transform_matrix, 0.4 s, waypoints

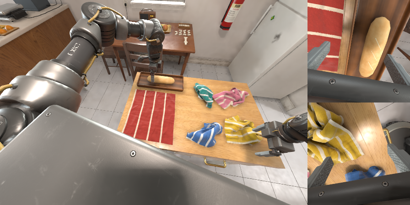R 400 -400 972, 0 0 -100, -100 0 0, 110. L 641 232 980, 7 2 -100, 98 20 7, 110. Base. Camera 115 26 1491, 50 20 -84, 37 -93 0
right matrix: -0.001 -1.000 0.000 0.400 -1.000 0.001 0.002 -0.400 -0.002 0.000 -1.000 0.972; gripper: 0.110
left matrix: -0.198 0.978 0.067 0.641 0.980 0.197 0.018 0.232 0.004 0.069 -0.998 0.980; gripper: 0.110
base: 0.000 0.000 0.000

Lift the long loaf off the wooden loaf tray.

right matrix: -0.001 -1.000 0.000 0.400 -1.000 0.001 0.003 -0.400 -0.003 0.000 -1.000 0.972
left matrix: -0.227 0.970 0.086 0.694 0.974 0.226 0.020 0.195 0.000 0.088 -0.996 0.964
